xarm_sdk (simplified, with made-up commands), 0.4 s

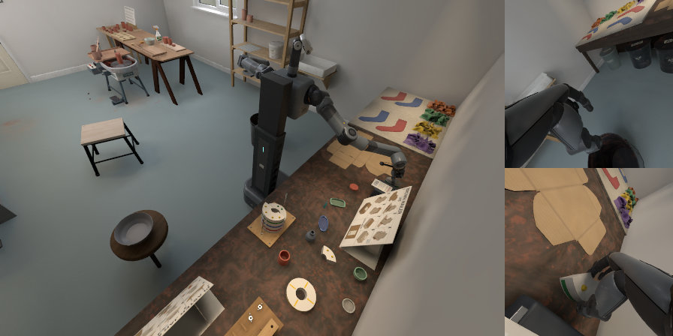R 236 -836 802, -18 -36 -92, 98 -2 -19, 23, tips 17 18 123, 26 70 125, 6 45 64, -13 42 57. L 518 539 907, 3 -4 -100, -90 44 -5, 31, tips 16 -14 123, 26 -78 125, 6 -44 75, -13 -40 66. Base. Camera -1132 -752 1859, 52 46 -72, 69 -72 4
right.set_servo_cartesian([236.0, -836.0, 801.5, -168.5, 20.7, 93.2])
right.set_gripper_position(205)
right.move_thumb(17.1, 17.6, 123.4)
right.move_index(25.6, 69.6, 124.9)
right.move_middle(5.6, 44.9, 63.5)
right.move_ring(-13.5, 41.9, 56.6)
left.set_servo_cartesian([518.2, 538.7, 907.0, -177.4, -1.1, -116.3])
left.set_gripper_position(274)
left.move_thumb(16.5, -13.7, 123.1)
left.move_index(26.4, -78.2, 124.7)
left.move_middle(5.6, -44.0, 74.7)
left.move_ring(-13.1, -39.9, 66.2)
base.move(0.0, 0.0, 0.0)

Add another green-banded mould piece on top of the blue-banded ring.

right.set_servo_cartesian([294.0, -792.8, 873.5, -168.2, 20.5, 85.0])
right.set_gripper_position(67)
right.move_thumb(19.8, 42.4, 117.9)
right.move_index(23.5, 45.3, 116.4)
right.move_middle(5.6, 44.7, 63.5)
right.move_ring(-13.4, 42.8, 56.1)
left.set_servo_cartesian([518.0, 539.2, 906.7, -177.3, -1.1, -116.3])
left.set_gripper_position(273)
left.move_thumb(16.5, -13.4, 123.2)
left.move_index(26.3, -78.5, 124.7)
left.move_middle(5.6, -43.7, 74.3)
left.move_ring(-13.2, -39.9, 66.1)
